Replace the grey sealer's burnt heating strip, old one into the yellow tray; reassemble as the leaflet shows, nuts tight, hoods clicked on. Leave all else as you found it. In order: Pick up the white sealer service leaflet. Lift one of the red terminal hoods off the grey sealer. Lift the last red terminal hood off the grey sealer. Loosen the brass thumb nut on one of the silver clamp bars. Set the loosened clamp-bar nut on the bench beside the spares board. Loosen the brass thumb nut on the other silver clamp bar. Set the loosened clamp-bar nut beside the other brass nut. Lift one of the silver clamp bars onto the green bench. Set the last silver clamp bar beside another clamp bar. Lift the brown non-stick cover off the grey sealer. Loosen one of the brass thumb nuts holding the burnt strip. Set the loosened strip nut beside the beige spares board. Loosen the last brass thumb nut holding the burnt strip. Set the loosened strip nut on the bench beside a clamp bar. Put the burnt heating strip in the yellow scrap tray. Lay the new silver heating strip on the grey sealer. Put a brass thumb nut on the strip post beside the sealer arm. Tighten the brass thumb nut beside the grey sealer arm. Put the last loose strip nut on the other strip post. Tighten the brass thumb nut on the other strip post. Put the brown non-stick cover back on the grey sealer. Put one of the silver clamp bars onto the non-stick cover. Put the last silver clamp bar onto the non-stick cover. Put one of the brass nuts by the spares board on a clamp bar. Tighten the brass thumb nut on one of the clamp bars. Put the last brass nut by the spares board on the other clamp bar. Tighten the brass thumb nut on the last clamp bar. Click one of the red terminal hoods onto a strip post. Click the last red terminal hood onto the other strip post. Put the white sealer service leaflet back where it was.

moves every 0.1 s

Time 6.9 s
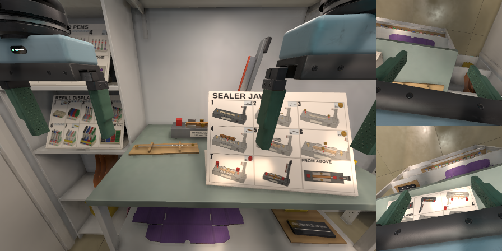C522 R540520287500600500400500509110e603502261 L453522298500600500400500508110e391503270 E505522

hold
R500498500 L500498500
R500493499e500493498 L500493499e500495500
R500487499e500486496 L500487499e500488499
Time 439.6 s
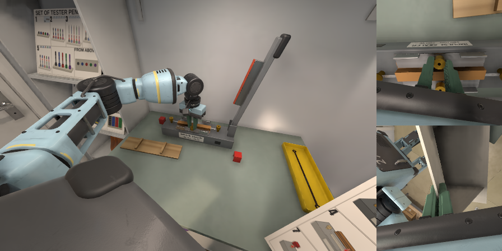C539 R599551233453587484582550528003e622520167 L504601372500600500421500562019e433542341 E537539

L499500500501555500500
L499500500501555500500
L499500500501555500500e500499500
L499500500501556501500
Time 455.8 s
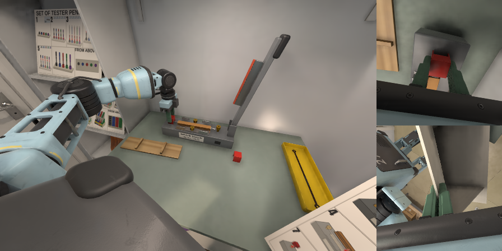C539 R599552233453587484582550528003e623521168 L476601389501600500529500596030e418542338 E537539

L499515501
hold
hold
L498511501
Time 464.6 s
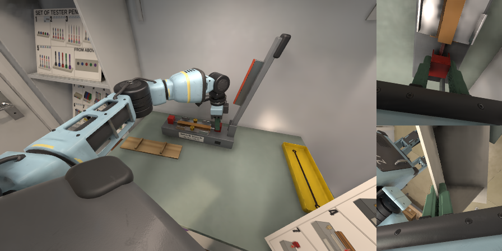C539 R599551233453587484582550528003e623521167 L536599371513599496529500596030e459544340 E537539

hold
L500503500
L500507500
L500509500
L500508500
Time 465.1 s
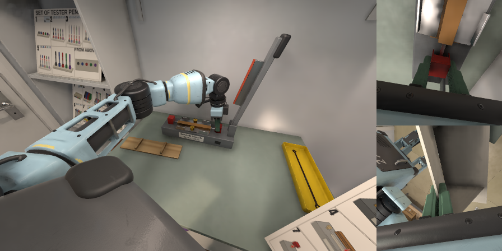C539 R599551233453587484582550528003e623521167 L536601371514599496529500596030e459545340 E537539

L499512501
L499514501
L498514501
hold
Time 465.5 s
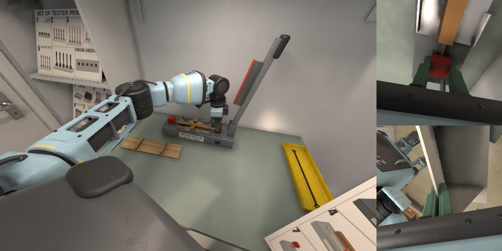C539 R599552233453587484582550528003e623521168 L536601371514599496529500596030e459545341 E537539

L498510501
L498506501e498498500
L498501501
L498498501
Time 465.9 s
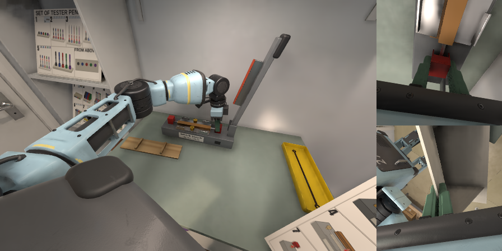C539 R599552233453587484582550528003e622521167 L536601371513599495529500596030e459544340 E537539

L498497501
hold
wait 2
L498498501
L498499501500500500513
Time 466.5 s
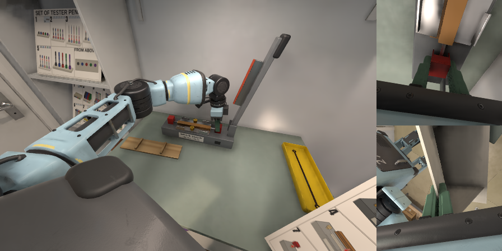C539 R599551233453587484582550528003e622521167 L536601371513599495529500596030e459544340 E537539

L498500501
hold
hold
hold
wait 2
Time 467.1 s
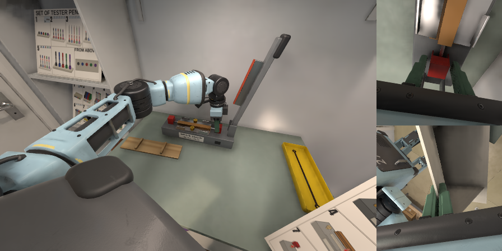C539 R599552233453587484582550528003e623521167 L535601371513599495529500596043e459544340 E537539

L500490500
L500479500
L498474498
L493476495
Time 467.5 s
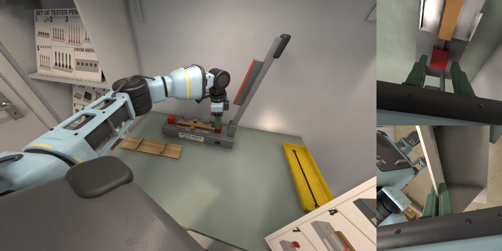C539 R599552233453587484582550528003e623521167 L535594371513599496529500596043e458541340 E537539

L484483490
L474491484e468493504
L465498479e457496503
L459501475e451500501
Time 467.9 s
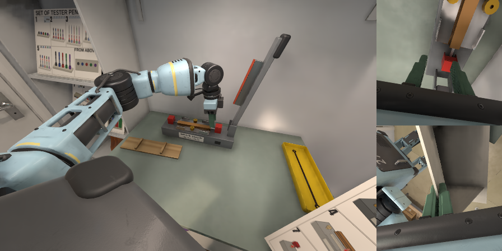C539 R599552233453587484582550528003e623521167 L525589364513599496529500596043e445538342 E537539

L456503474e450502498
L456502474e453502495
L457501474e455502492
L456501474e455502489
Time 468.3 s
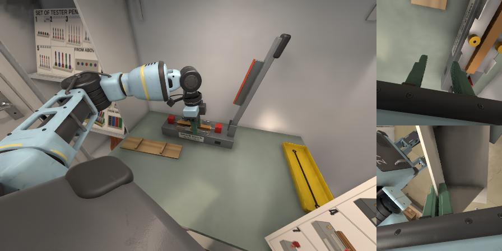C539 R599551233453587484582550528003e623521167 L506590353514599496529500596043e423539339 E537539

L455500475
L455498475
L455496476
L456496477500500501500
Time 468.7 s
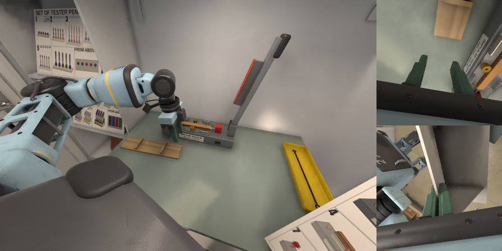C539 R599551233453587484582550528003e623521167 L487589342514599496529500596043e404540332 E537539

L458495478
L463495481
L471497486
L480499491
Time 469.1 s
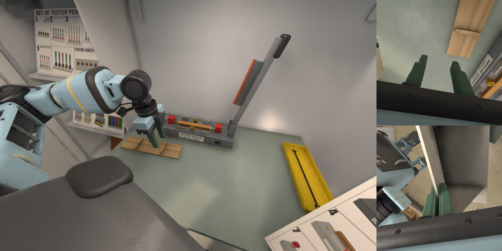C539 R599551233453587484582550528003e623521167 L471587334513599497529499596043e389542322 E537539

L490500495
hold
hold
hold
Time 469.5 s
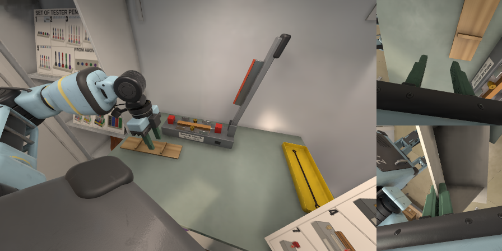C539 R599551233453587484582550528003e623521167 L469587332513599496529500596043e386542320 E537539

R500489500 L499500500
R500481500
R500486500
R500495500
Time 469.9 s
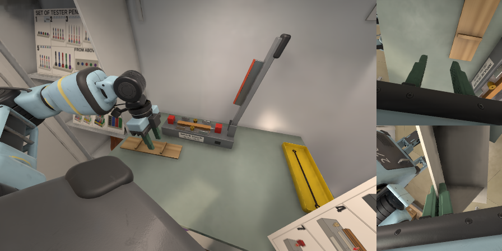C539 R599546233453587484582550528003e622519168 L469587332513599496529500596043e386542320 E537539

hold
hold
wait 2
R499500500
hold
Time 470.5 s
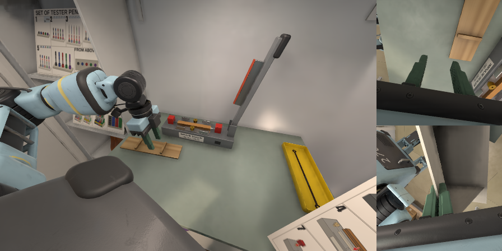C539 R599546233453587484582550528003e622519168 L469587332513599496529500596043e386542320 E537539

R500500500
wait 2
B500500501
B500500509
B500500524
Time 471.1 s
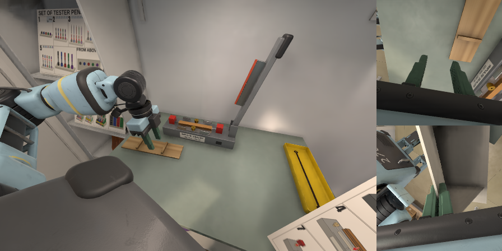C539 R599547233453587484582550528003e622519167 L469587332513599496529500596043e387542321 E537539

B499501542
B499501555
B499501563
B499501567
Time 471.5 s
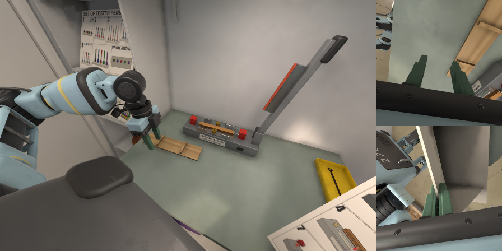C539 R599547233453587484582550528003e621519164 L469587332513599496529500596043e389542322 E537539

B499501565
B499501557
B499501545
B500501529
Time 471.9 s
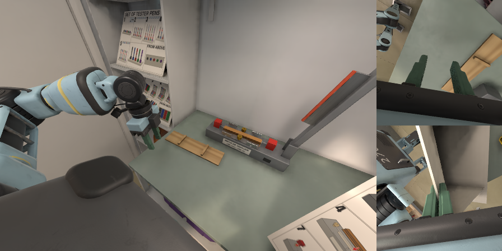C539 R599547233453587484582550528003e622519166 L469587332513599496529500596043e388542321 E537539

B500500512
hold
hold
L500500500
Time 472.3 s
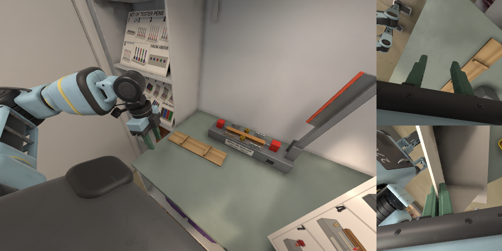C539 R599547233453587484582550528003e622519168 L469587332513599496529500596043e386542320 E537539

hold
hold
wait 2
E494501
E474504
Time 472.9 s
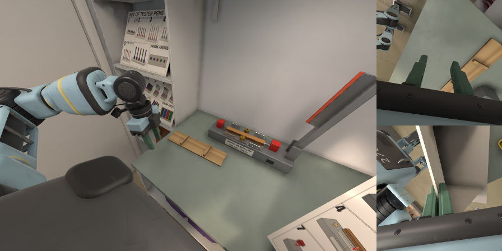C539 R599547234453587484582550529003e623519168 L468587332513599496528500596043e386542319 E536539

E444510
E411515
E381520
E360524
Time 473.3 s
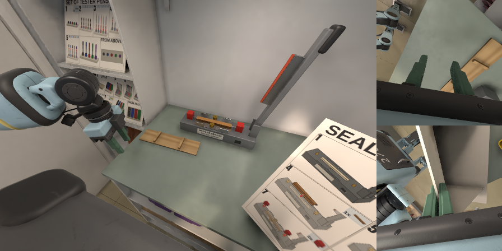C542 R593546265460587470569550553003e636518211 L438586318514599500497500600043e364541279 E518542

E349526
E350525
E362523
E384519
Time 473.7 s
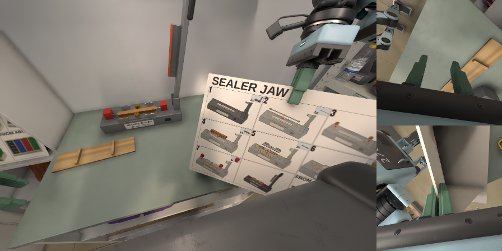C548 R554543315486587452523550584003e621516297 L398584264511599508438500578043e362539189 E481548

E414515
E449509
hold
hold
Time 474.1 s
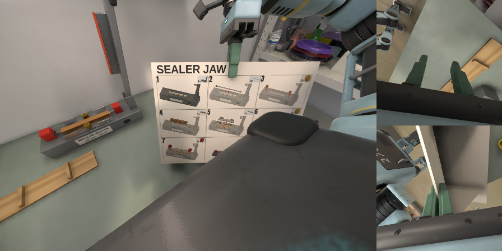C551 R527543328501587450498550587003e596515330 L393583233508599511417500556043e380538151 E464551

hold
hold
hold
hold
R490500498499498500500
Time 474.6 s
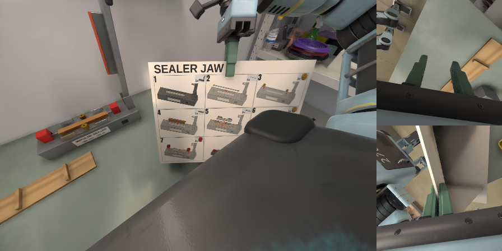C551 R526543328502587450497550587003e596515331 L393583233508599511417500556043e381538150 E464551

R478500496499496500500
R468500494500493500500
R463500493500491500500
R461501492499491500500e460486508
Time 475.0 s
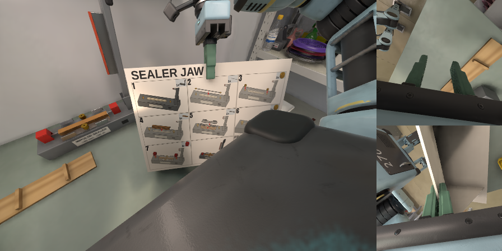C551 R512543325507587451487550586003e584511335 L393583233508599511417500556043e381538150 E464551

R462501493499491500500e458487506
R462502493500490500500e456490505
R461502493500490500500e454493504
R461502493500490499500e455494501
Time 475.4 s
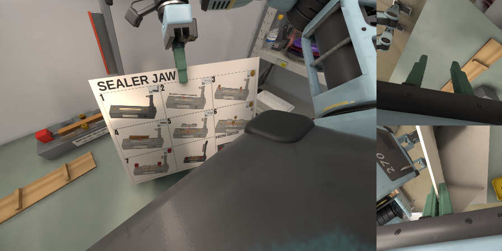C551 R495544322515587452474550583003e565506337 L393583233508599511417500556043e381538150 E464551

R462503493500490499500e454496499
R462504493499490500500e455499497
R462504493499490500500
R463505493500490500500
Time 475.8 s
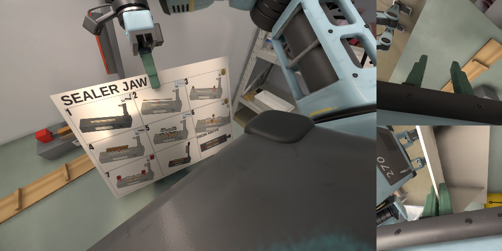C551 R478546319522586455462550578003e545505335 L393583232508599511417500556043e381538150 E464551

R466506493500491500500
R473507495499494500500
R483509497499497500500
R493511499500498500500
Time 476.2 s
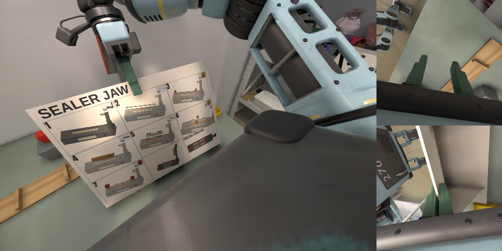C551 R468549318526587457455550574003e531508333 L393583232508599511417500556043e381538150 E464551

R499512500
R500512500
R500513500
R501511500
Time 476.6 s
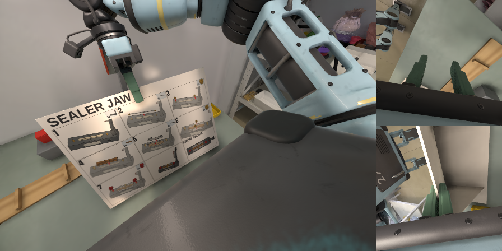C551 R468555318526587457455550574003e530510334 L393583232508599511417500556043e381538150 E464551

R501507500
R500503500
Re500498499
hold
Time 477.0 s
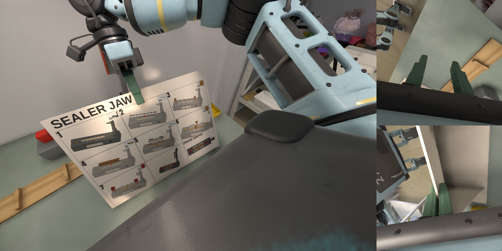C551 R468556318526587457455550574003e530511334 L393583233508599511417500556043e381538150 E464551

hold
hold
R500501499500500500532
hold
hold
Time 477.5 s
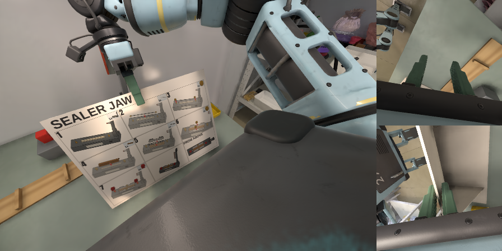C551 R468557317526587458455550574018e530510334 L393583232508599511417500556043e381538150 E464551

hold
hold
hold
R499498501
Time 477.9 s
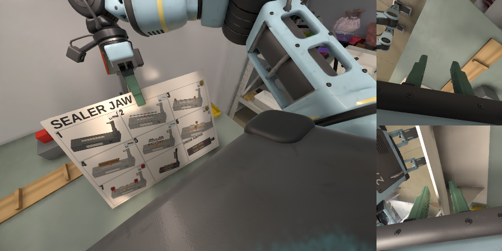C551 R468557318526587457455550574035e530510334 L393583232508599511417500556043e381538150 E464551

R497492504
R495485507
R494481509
R495481509
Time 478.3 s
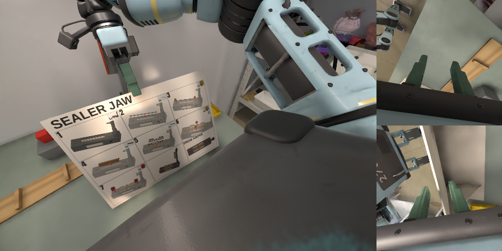C551 R466550321526587457455550574035e528509332 L393583233508599511417500556043e381538150 E464551

R500483506
R508486502
R522487496
R535489489e537488507
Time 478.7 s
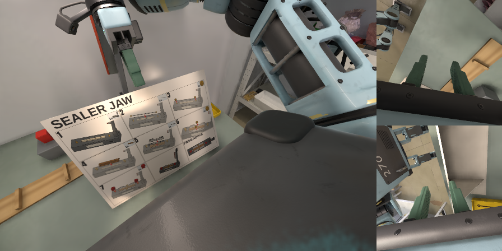C551 R472544320526587458455550574035e532506332 L393583232508599511417500556043e381538150 E464551

R542491485
R543493485
R535496488
R524498492
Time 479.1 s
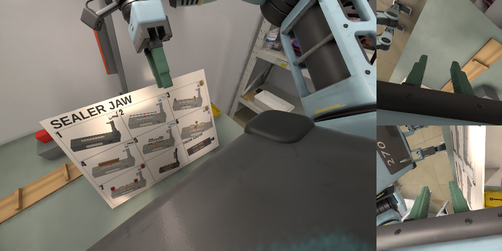C551 R488541315526587458455549574035e549503335 L393583232508599511417500556043e381538150 E464551

R512499495
R504500498
hold
hold
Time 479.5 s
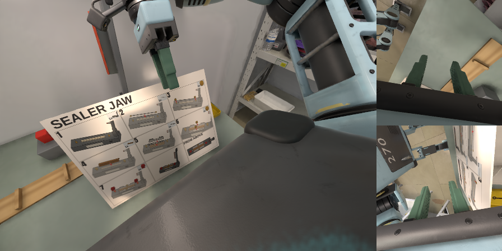C551 R491541314526587458455550574035e552503336 L393583232508599511417500556043e381538150 E464551

hold
hold
hold
hold
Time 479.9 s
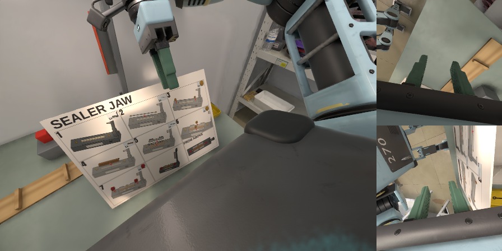C551 R490541314526587457455550574035e552503336 L393583232508599511417500556043e381538150 E464551

hold
hold
hold
hold
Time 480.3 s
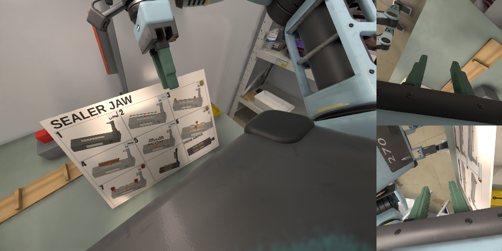C551 R490541314526587457455550574035e552503336 L393583232508599511417500556043e381538150 E464551

done
